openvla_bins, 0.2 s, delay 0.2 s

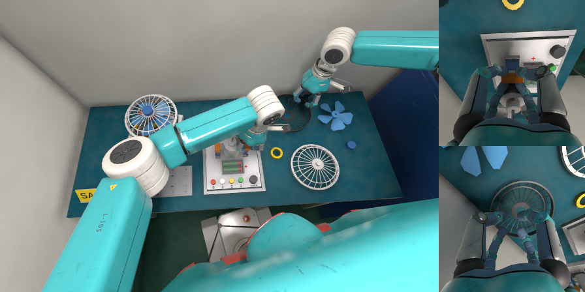R 298 -166 701, 1 38 92, -98 20 -7, 30, tips 0 -22 123, 21 0 123, 0 21 123, -21 0 123. L 89 -9 641, -4 37 93, 72 66 -23, 23, tips 0 18 121, 18 0 122, 0 -19 122, -18 0 122. Base. Camera 694, -2 -38 -93

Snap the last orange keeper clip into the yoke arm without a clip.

140 128 140 127 149 179 61 128 128 128 128 128 128 128 128 128 128 128 128 129 128 128 128 128 128 80 128 133 129 135 128 129 128 122 129 122 128 129 128 128 128
